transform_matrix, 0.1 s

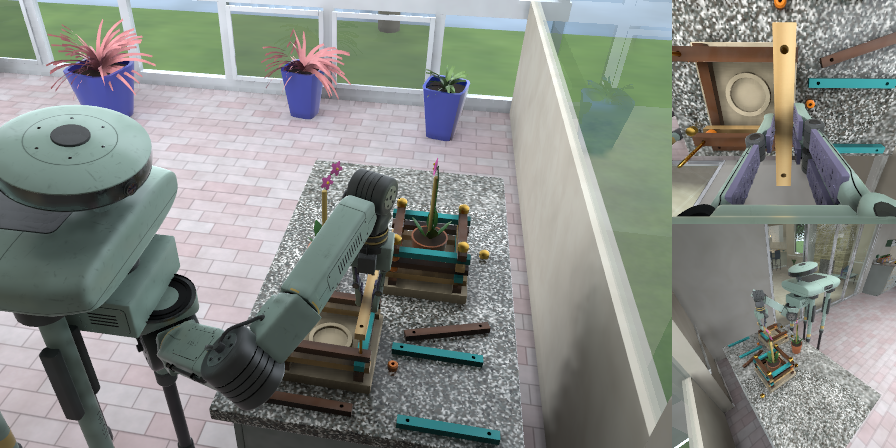R 608 98 168, 0 0 -100, 100 -2 0, 19. Base. Camera 688 -748 967, -14 80 -59, 99 17 0
matrix: 0.022 1.000 0.001 0.608 1.000 -0.022 -0.004 0.098 -0.004 0.001 -1.000 0.168; gripper: 0.019
base: 0.000 0.000 0.000

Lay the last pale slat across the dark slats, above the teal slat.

matrix: 0.023 1.000 0.001 0.608 1.000 -0.023 -0.003 0.098 -0.003 0.001 -1.000 0.162; gripper: 0.000
